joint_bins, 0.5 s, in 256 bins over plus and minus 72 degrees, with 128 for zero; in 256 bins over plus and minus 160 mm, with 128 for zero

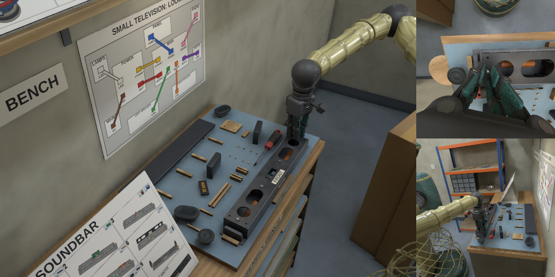R joints 123 76 57 131 95 84 -87, 529 -358 88, -1 0 -100, 65 76 0, 15. Torso joints 571. Base. Camera 631 727 897, 15 -77 -62, -98 -18 -1

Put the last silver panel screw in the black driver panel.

125 126 131 128 129 128 28 34 127 128 128 128
